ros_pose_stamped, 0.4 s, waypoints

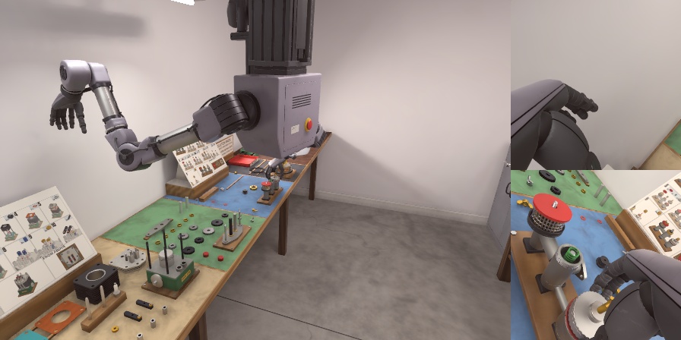R 385 -576 909, 0 -1 -100, 63 77 -1, 55, tips 15 12 124, 24 82 125, 5 82 125, -11 40 65, -27 38 59. L 592 424 1370, 0 0 -100, -100 0 0, 96, tips 15 12 123, 26 -105 124, 5 -106 125, -16 -106 122, -40 -102 103. Base. Camera -589 918 1618, 56 -75 -35, -80 -60 0
right_pose: {position: {x: 0.3846, y: -0.5759, z: 0.9090}, orientation: {x: 0.336, y: 0.942, z: -0.006, w: 0.004}}
right_gripper: {position: 0.0551}
right_thumb: {thumb_x: 0.0145, thumb_y: 0.0117, thumb_z: 0.1241}
right_index: {index_x: 0.0237, index_y: 0.0817, index_z: 0.1253}
right_middle: {middle_x: 0.0050, middle_y: 0.0818, middle_z: 0.1255}
right_ring: {ring_x: -0.0113, ring_y: 0.0401, ring_z: 0.0653}
right_little: {little_x: -0.0271, little_y: 0.0381, little_z: 0.0589}
left_pose: {position: {x: 0.5924, y: 0.4244, z: 1.3698}, orientation: {x: -0.707, y: 0.707, z: 0.000, w: 0.000}}
left_gripper: {position: 0.0960}
left_thumb: {thumb_x: 0.0150, thumb_y: 0.0120, thumb_z: 0.1231}
left_index: {index_x: 0.0259, index_y: -0.1054, index_z: 0.1244}
left_middle: {middle_x: 0.0050, middle_y: -0.1062, middle_z: 0.1253}
left_ring: {ring_x: -0.0161, ring_y: -0.1063, ring_z: 0.1217}
left_little: {little_x: -0.0397, little_y: -0.1020, little_z: 0.1032}
base: {forward: 0.0000, left: 0.0000, turn_left: 0.000}

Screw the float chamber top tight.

right_pose: {position: {x: 0.3844, y: -0.5739, z: 0.9109}, orientation: {x: 0.118, y: 0.993, z: -0.001, w: 0.000}}
right_gripper: {position: 0.0513}
right_thumb: {thumb_x: 0.0145, thumb_y: 0.0129, thumb_z: 0.1241}
right_index: {index_x: 0.0237, index_y: 0.0796, index_z: 0.1252}
right_middle: {middle_x: 0.0050, middle_y: 0.0772, middle_z: 0.1255}
right_ring: {ring_x: -0.0113, ring_y: 0.0401, ring_z: 0.0658}
right_little: {little_x: -0.0272, little_y: 0.0380, little_z: 0.0587}
left_pose: {position: {x: 0.5925, y: 0.4245, z: 1.3700}, orientation: {x: -0.707, y: 0.707, z: 0.000, w: 0.000}}
base: {forward: 0.0001, left: -0.0001, turn_left: 0.000}
